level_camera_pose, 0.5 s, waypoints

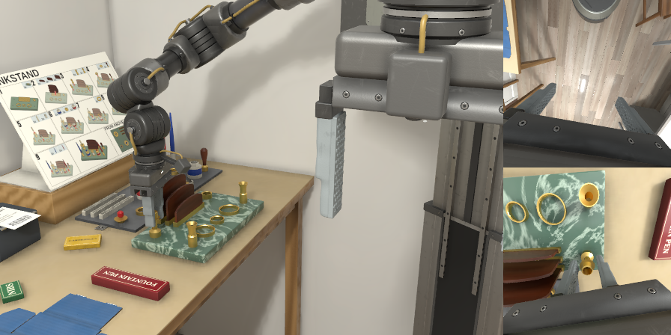R -220 530 1149, 0 100 0, -26 0 -97, 34. L 110 164 358, 0 100 0, 89 1 -45, 110. Base. Camera 1398, 0 34 94, 100 1 0
R445632537500600500474500403034 L527541340500600500589501455110 B500500500

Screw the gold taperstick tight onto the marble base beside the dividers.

R445633537500600500555500416034
